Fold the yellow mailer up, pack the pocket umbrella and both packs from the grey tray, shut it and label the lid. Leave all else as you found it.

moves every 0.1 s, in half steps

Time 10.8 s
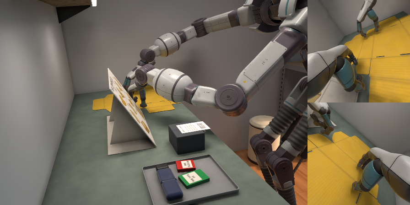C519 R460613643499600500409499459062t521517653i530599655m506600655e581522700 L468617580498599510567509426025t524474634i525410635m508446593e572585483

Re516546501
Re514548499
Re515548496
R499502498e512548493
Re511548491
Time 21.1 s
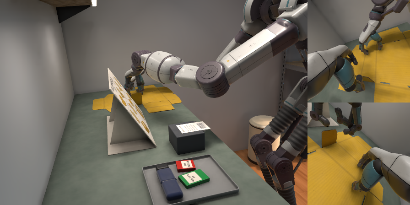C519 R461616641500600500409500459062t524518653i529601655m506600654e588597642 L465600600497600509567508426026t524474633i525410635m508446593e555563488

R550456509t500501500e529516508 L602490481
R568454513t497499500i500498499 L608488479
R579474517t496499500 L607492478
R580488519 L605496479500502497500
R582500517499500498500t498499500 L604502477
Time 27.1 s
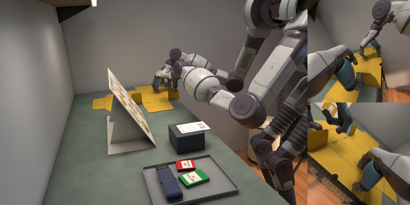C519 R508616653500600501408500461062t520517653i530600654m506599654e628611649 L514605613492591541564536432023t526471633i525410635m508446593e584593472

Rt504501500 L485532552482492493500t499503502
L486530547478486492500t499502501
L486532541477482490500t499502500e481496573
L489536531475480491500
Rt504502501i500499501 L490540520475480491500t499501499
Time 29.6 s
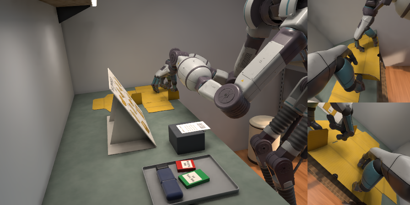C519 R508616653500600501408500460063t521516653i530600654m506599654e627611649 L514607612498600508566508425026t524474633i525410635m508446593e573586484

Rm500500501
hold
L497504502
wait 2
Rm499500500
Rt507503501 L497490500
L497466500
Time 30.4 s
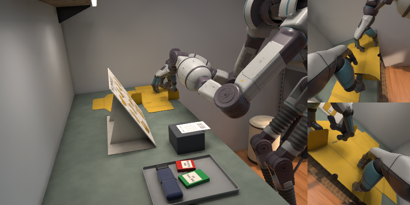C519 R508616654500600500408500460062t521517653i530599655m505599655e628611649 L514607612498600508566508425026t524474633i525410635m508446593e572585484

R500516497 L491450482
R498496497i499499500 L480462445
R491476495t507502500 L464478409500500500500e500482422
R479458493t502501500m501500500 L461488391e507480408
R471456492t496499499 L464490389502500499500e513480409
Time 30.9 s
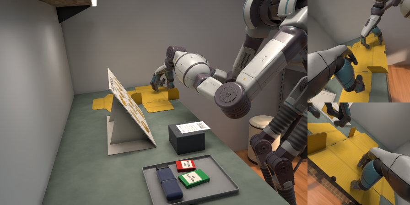C519 R506612653500600500408500460060t528519654i529599655m505599655e625610650 L508598597497600509566508425026t524474633i525410635m508446593e571581472

R461470492t494498499i501501500 L467496389502500499500
R453486491 L467506392
R446496489 L465518396
R446506489 L469542408
R449512489e461492485 L473570430
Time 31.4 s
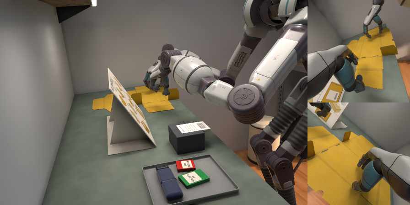C519 R495608651500600500408500460062t522517653i530599655m506599655e613606650 L501600573498600509566509425026t524474633i525410635m508446593e577578452

R455514492 L481586456502500499500
R468518495 L489578483
R482518499 L495554496
L501526502
L501506502
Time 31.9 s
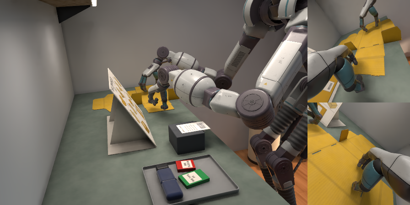C519 R487612649500600500408500460062t522517653i530599655m506599655e608605647 L497617565498599510566509425026t524474633i525410635m508446593e583582450

hold
hold
hold
hold
L503500500
L504498499
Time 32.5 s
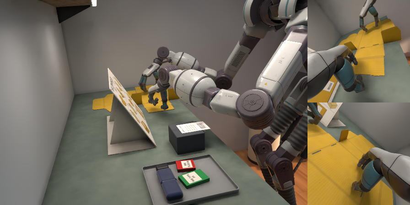C519 R487612649500600500408500460062t522517653i530599655m506599655e608605647 L497616565498599510566509425026t524474633i525410635m508446593e583582450

hold
hold
hold
hold
Le519528521
Le535552541
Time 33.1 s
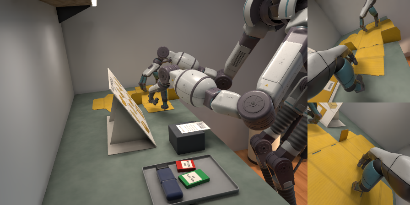C519 R487612649500600500408500460062t522517653i530599655m506599655e608605647 L498616565498599510566509425026t524474633i525410635m508446593e584584450

Le543564555
R500500500 Le540558558
L500502500e541556562
Le540552568
L500502500e541550572
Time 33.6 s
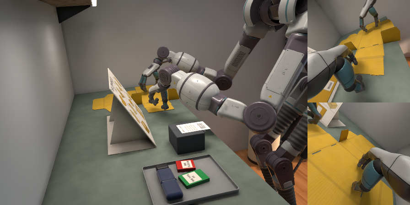C519 R487612649500600500408500460062t522517653i530599655m506599655e608605647 L498616565498599511566509425026t524474633i525410635m508446593e594598465

L500502500e539546576
Le539542579
Le531532569
L500500500
hold
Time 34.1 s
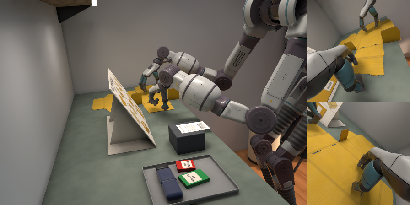C519 R487612649500600500408500460062t522517653i530599655m506599655e608605647 L498616565498599511566509425026t524474633i525410635m508446593e602607482

hold
hold
hold
R501518502 L502514503e502498483
R500534503 L505530504e501494466
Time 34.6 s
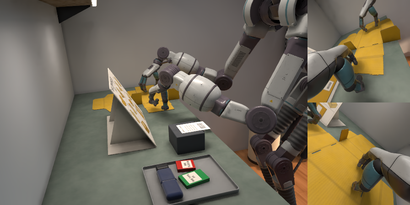C519 R487614649500600500408500460062t522517653i530599655m506599655e609605647 L498618565498599510566509425026t524474633i525410635m508446593e602607481

R501540502 L504536502e504496469
R498532501 L500526503e505500486
R500524500 L499514511e499498496
L495508516e489494493
L492504522e484490492
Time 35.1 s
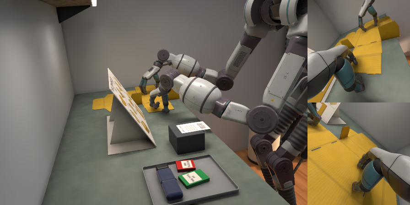C519 R487617649499600500408499460062t522517653i530599654m506599654e610606647 L498622567498599510566509425026t523474633i525410635m508446593e601605476

L492504522e484490492
Rt499500501 L494504515t501500500e491494495
Ri499500500m499500500 Le498498497
hold
Lt502500501
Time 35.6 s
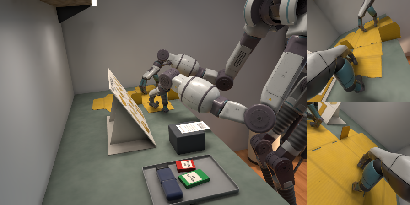C519 R487616649500600500408500460062t521517653i529599654m505599654e609606647 L498622569498599510566509425026t523474633i525410635m508446593e599603475

Ri500500501m500501500
hold
hold
L498502507
Rt500501500 L497498510
Ri501501500 L497494510t502500500
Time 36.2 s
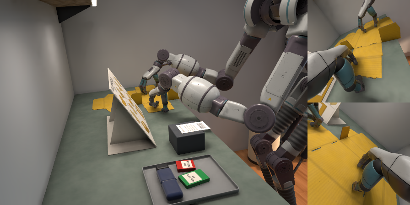C519 R487616649500600500408500460062t521516653i529598655m505600654e610606647 L498622569498599510565509425027t523475634i525410635m508446593e598603476

L496494508
L496492508t503499499
L496492508500498500500t503498499
Ri500501500 L497490510501498502500
L497488510504498502500t504497498
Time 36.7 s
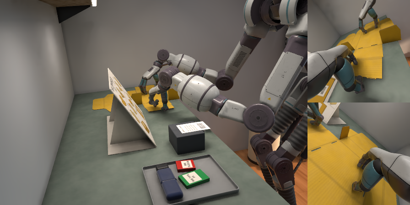C519 R487616649500600500408500461062t521517653i530599655m505600654e610606647 L498619570497599511566510425028t523476635i525410635m508446593e598603476

L497482510512498503500
L497478510521500504500t504496497
L498476514529500505500
L494472515532498505500t501499499
Ri500501500 L494468515532498505500t498501501
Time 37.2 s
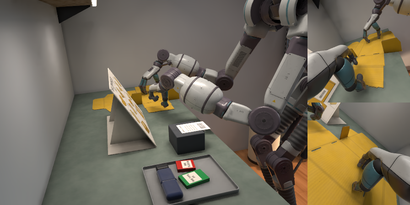C519 R487616649500600500408500460062t521517653i530599654m505600654e610606647 L497612573494595531565528429025t527473632i525410635m508446593e603606475

L492464519531500507500
L492466529t498501501e496498498
L492466532508500501500e472484486
Rm501499500 L494464512e472480476
L500470490
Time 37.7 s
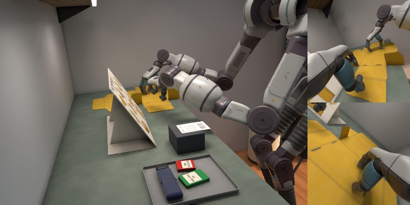C519 R487616649500600500408500460062t521517653i530599654m506599654e609606647 L496603578491591541564537433026t524474633i525410635m508446593e601604474

Rt501501501i500501501 L501478484
hold
hold
hold
Rt501500500
L496504501
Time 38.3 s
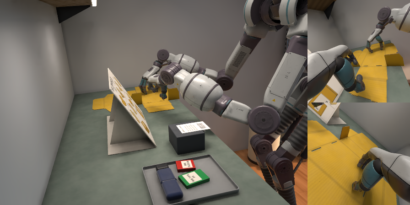C519 R487616649500600500408500460062t521517654i530599655m506599654e609606647 L497601576492591542564537433026t524474633i525410635m508446593e600604472

L493504501
hold
hold
Rt500501500i500502500 L497504502
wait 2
L501524479
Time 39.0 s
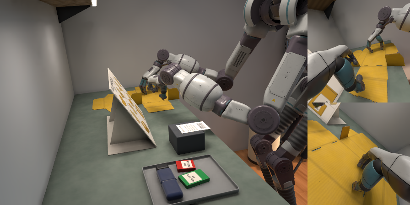C519 R487616649500600500408500460062t521517653i530599655m506599654e609606647 L496601576492591542564537433026t524474633i525410635m508446593e600604472

Rt501500499 L505546458
L508566451501500502500
L506568465503500500500
Ri500502500 L504564482
Rt501501501 L499548493
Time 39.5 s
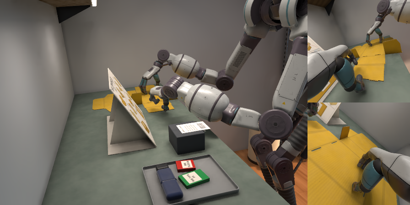C519 R487617649499600500408499460062t521516652i530599655m506599654e610606647 L498615567491590543564538434026t524474633i525410635m508446593e609606465

L497528500500500500500
hold
hold
hold
L498506504488500497500
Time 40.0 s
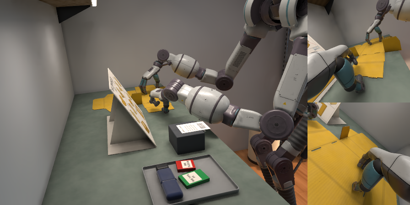C519 R487617649500600500408500460062t521517653i530599654m506599654e610606647 L498618567491590542564538433026t524474633i525410635m508446593e610606465

L498508504475500494500
Rt501501501 L496508505467500493500
L495510504467500493500
L496510505467500493500
L496510505469500493500
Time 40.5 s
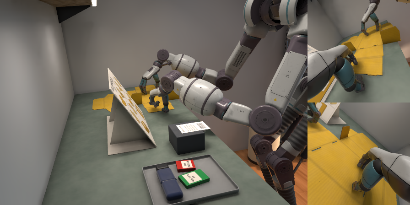C519 R487616649500600500408500460062t521517654i530599654m506599654e609606647 L498620567496599517566515426026t524474633i525410635m508446593e601603467

L496512505479500496500
L495516506
L495514509
L494506515
L495504519
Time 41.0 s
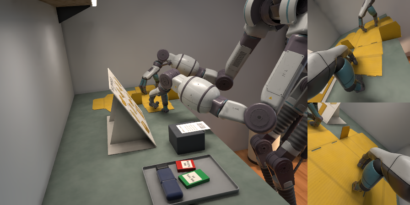C519 R487616649500600500408500460062t521517654i530599654m506599654e609606647 L498622569497599510566510425026t524474633i525410635m508446593e597601470

L495504519
L495504514
Ri500501501 L496506511
Rt501500500
hold
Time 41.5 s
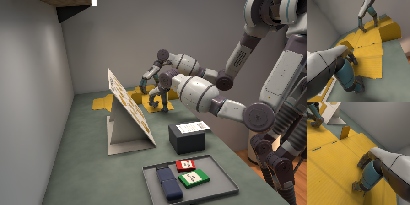C519 R487616649500600500408500460062t521517654i529599655m506599654e609606647 L498622570497599510566509425027t523475634i525410635m508446593e596601471

Lt502498499
Lt503498499
Ri501502500
L496504511t503497499
L495502514t503497499
L494500515
Rt502501500 L495498514t504496498
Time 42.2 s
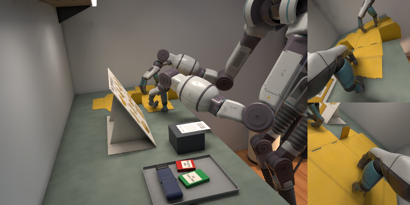C519 R487616650499600500408500461063t521516653i530599655m506599654e610606647 L497622570497599510565509425028t523476634i525410635m508446593e595601472

L497496512
L497494512
L497492512502498499500t504495498
L497490512503498500500t504495497
L498486514508498501500
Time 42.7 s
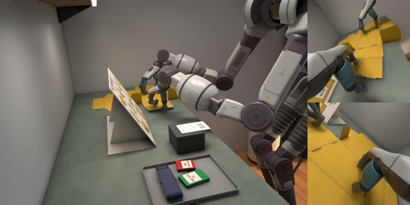C519 R487616650499600500408500460063t520516653i530599655m506599654e610606647 L497619571497599511565510425027t524475633i525410635m508446593e595601472

Rt503502500 L497486512514498502500t504495497
Ri501501500 L499488511514498502500t504495498
Rt504502500
L497500510
hold
Lt503497500
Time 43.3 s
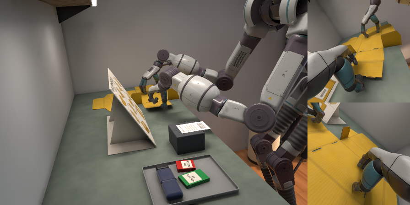C519 R487617650499600500408500460063t520516653i530600654m506599654e610606647 L497617572496598518566516426025t525473632i525410635m508446593e597602471

L497500510504500499500
Rt505502501 L497490512517500502500
L497476515529498505500t503497500
Ri501500500 L495468519535498509500
L494466525531498507500t503497500
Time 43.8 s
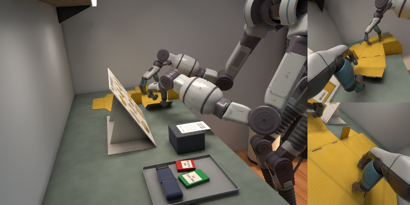C519 R487616650500600501408500460063t520516653i530600654m506599654e610606647 L496611574492593536565532431025t525473633i525410635m508446593e601604471

Rt505503500 L493468533521498504500
L493468533
Rt505503500i500499500 L495466516503500500500t502498501
L499466493t501499501
L501478484t500500501
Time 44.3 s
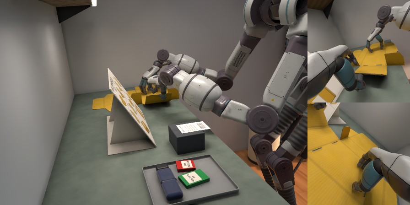C519 R487617650500600500408500460063t521517653i530600654m506599654e609606647 L496602577491591541564537433024t527472634i525410635m508446593e600604473

Rt505502501m499501500 Lt499501500
Ri499498501
Rt506503501 Lt499501499
Lt499500499
L500514490t499500499
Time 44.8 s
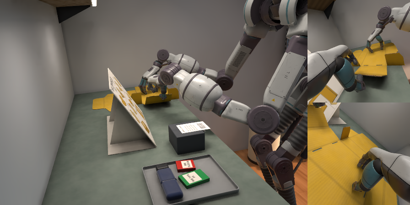C519 R486616650500600500408500460063t521516654i530599655m505600654e609606647 L496601577491591541564537433025t525473633i525410635m508446593e600604472

Ri500499500 L502534470t499500500
L502556458502500499500t499501500
L502568460503500500500
L500566474
Rt507503500 L500556490
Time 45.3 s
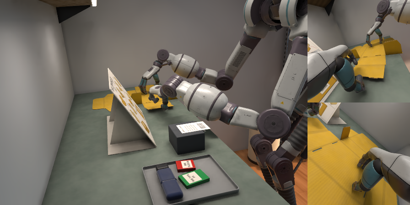C519 R486616650500600500408500460063t521516654i530599655m505600654e609606647 L497615569491590543564538433026t524474633i525410635m508446593e607606466

L497536500
L498520501
hold
hold
hold
Rt507504499i500498499 L494502528506500501500e500508526
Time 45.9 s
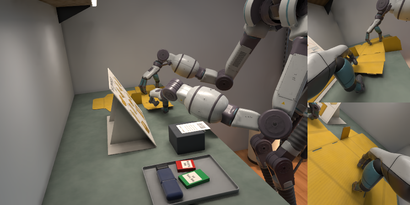C519 R486616650499600500408500460063t521516653i530599655m505600654e609606647 L497618569491590543564538433026t524474633i525410635m508446593e609606466

L488498553508500501500
Rt507504500 L491478560505504504500
L495452555501508504500
Rt502502501i500500501 L500430556499514508500t501499500
Rt501501501m501500501 L504414558499522511500
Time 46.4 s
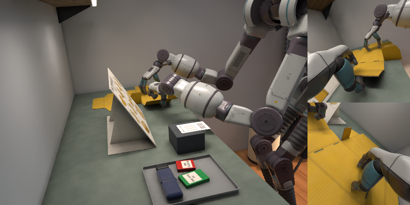C519 R486617650500600500408500460060t525518653i530598654m505599654e609606647 L496609581490588546559542431026t524474633i525410635m508446593e603605474

R502524499 L509414564497526512500t501499500
Rt500500501i500501500 L508420572497526512500e421452503
Ri500501500 L508434585496526511500e415444505
Rt499499500 L504444590494526512500e405430505
Ri500502501m500499500 L502460600489526509500e409434536
